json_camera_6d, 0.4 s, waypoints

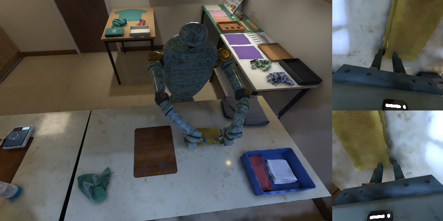R 155 226 1033, -2 41 91, 9 91 -40, 28. L 389 207 1040, -2 41 91, -9 -91 40, 28. Base. Camera 981, -1 -61 -79
{"right": {"position": [0.155, 0.226, 1.033], "rotation": [0.995, -0.078, 0.055, 0.093, 0.911, -0.402], "gripper": 0.028}, "left": {"position": [0.389, 0.207, 1.040], "rotation": [-0.995, 0.077, -0.055, -0.093, -0.910, 0.403], "gripper": 0.028}, "base": [0.000, 0.000, 0.000]}

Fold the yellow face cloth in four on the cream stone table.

{"right": {"position": [0.156, 0.231, 1.030], "rotation": [0.995, -0.076, 0.062, 0.095, 0.909, -0.407], "gripper": 0.028}, "left": {"position": [0.389, 0.211, 1.037], "rotation": [-0.996, 0.080, -0.050, -0.094, -0.909, 0.406], "gripper": 0.028}, "base": [0.000, 0.000, 0.000]}
